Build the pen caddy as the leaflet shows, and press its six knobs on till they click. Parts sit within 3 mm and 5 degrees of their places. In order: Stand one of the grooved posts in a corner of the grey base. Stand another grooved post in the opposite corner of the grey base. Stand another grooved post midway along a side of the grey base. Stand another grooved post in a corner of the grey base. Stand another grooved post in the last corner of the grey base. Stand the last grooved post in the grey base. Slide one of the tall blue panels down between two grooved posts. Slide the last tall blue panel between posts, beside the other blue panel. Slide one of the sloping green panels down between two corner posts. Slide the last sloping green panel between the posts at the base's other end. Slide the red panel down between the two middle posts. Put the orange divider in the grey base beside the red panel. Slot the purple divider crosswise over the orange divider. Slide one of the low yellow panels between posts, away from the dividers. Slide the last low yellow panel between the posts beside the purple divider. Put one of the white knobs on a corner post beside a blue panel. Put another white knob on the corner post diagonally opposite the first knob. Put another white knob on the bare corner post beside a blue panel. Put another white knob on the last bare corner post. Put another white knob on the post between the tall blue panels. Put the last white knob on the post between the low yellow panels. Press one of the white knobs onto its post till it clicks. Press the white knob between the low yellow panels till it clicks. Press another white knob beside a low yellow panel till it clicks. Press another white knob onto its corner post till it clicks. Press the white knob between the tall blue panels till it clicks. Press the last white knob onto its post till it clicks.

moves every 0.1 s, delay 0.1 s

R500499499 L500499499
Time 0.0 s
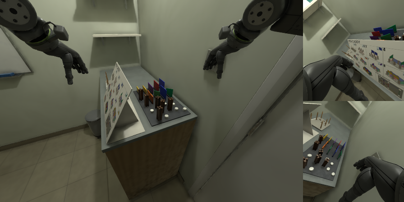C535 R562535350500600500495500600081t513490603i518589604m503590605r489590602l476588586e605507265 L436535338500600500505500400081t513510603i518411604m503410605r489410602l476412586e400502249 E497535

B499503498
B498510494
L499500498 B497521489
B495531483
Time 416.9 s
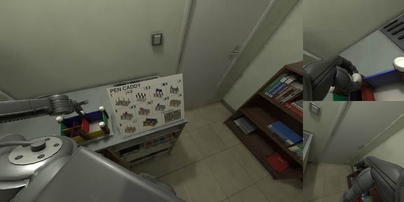C548 R609530314500600500539500592081t513489603i518589604m503590605r490590602l476588586e610502219 L402620333501600503563502422020t512479605i520447606m505446605r491464547l482465543e381536259 E523549

L500491498t500501500i500498500m500497500
L500480499500501500500t500502500i500497500m500497500
L498471503500503500500t501507500i500490500m500492500r500500502l500500502e501492484
L496467509500506500500t501505500m500494500r500501503l500501503e502492486
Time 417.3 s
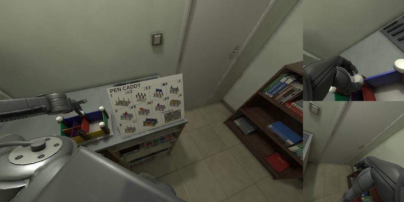C548 R609530314500600500539500592081t513490603i518589604m503590605r490590602l476588586e610502219 L402616333501600503562502422025t512481605i520445606m505442605r491464547l482465543e381535258 E523549

L493476519500512500500r500502504l500502505e501495495
L490488528500517500500r500501505l500501503
L487498535500521501500
L486503538500523501500r500500503l501500501
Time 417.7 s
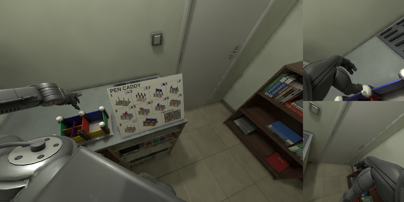C548 R610530314500600500539500592081t513489603i518589604m503590605r490590602l476588586e610502220 L400610340502600502551501414036t513485605i520436606m505437605r492466552l481467547e381533256 E523549

L486505538500523501500i500501500l501500501
L487505536500521500500r500500502
L489504529501517500500l500500501
L492502521501513500500r500500501l500500501
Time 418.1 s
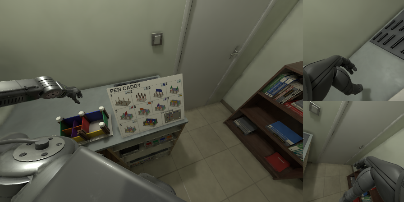C549 R609530314500600500539500592081t513489603i518589604m503590605r490590602l476588586e610502219 L395611352501600501528500404036t513485605i520437606m505437605r492466555l482467548e382534263 E523549

L495501512l500500501
L498500505l500500501
hold
hold
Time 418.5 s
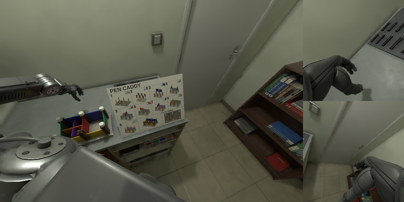C548 R609530314500600500539500592081t513489603i518589604m503590605r490590602l476588586e610502219 L394612356502600501519501402036t513485605i520437606m505437605r492466555l482467549e382535267 E523549

hold
B501500497
B504501487
B509501473
B514502460
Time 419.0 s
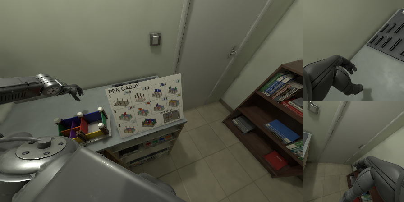C548 R610529314500600500539500592081t513489603i518589604m503590605r490590602l476588586e611502220 L394612357502600501520501402036t513485605i520437606m505437605r492466555l482467549e382535266 E523549

B519502448
B522502438
B524502430
B526502426
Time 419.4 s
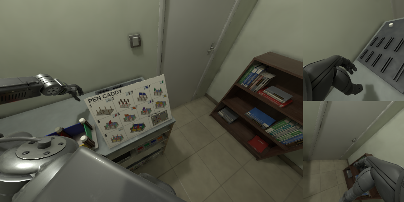C549 R610530314500600500539500592081t513490603i518589604m503590605r490590602l476588586e610502221 L394612356502600501520501402036t513485605i520437606m505437605r492466555l482467549e381535263 E523549

B527502424
B526502424
B524502428
B522502435
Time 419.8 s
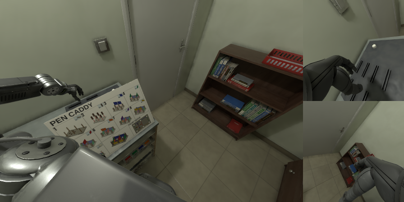C549 R610530314500600500539500592081t513489603i518589604m503590605r490590602l476588586e610502220 L394612356502600501520501402036t513485605i520437606m505437605r492466555l482467549e380535262 E523549

B520502444
B516501455
B511501468
B506501482
